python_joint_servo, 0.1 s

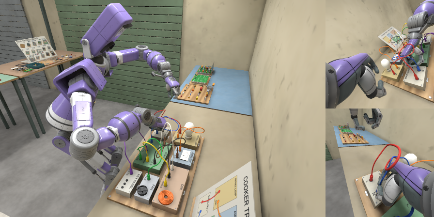R joints 55 71 -46 132 55 -47 49, 412 -152 58, -10 36 -93, 96 28 0, 0, tips 17 36 107, 21 52 109, 7 45 62, -10 43 56. L joints 121 44 -98 109 92 -28 1, 512 -13 179, 9 -31 -95, -43 85 -32, 14, tips 17 -27 106, 17 -67 107, 7 -44 74, -10 -40 66. Torso joints 404. Base. Camera 395 -999 694, 5 86 -50, 100 -5 1
right.servo_j([0.953, 1.233, -0.800, 2.295, 0.964, -0.818, 0.848])
right.gripper.move(0.000)
right.move_thumb(0.017, 0.036, 0.107)
right.move_index(0.021, 0.052, 0.109)
right.move_middle(0.007, 0.045, 0.062)
right.move_ring(-0.010, 0.043, 0.056)
left.servo_j([2.115, 0.769, -1.710, 1.907, 1.606, -0.490, 0.022])
left.gripper.move(0.014)
left.move_thumb(0.017, -0.027, 0.106)
left.move_index(0.017, -0.067, 0.107)
left.move_middle(0.007, -0.044, 0.074)
left.move_ring(-0.010, -0.040, 0.066)
torso.move(0.404)
base.move(0.000, 0.000, 0.000)

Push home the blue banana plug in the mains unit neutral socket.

right.servo_j([0.955, 1.234, -0.799, 2.297, 0.967, -0.820, 0.849])
right.move_thumb(0.018, 0.047, 0.101)
right.move_index(0.021, 0.042, 0.102)
right.move_ring(-0.010, 0.042, 0.056)
left.move_thumb(0.017, -0.026, 0.107)
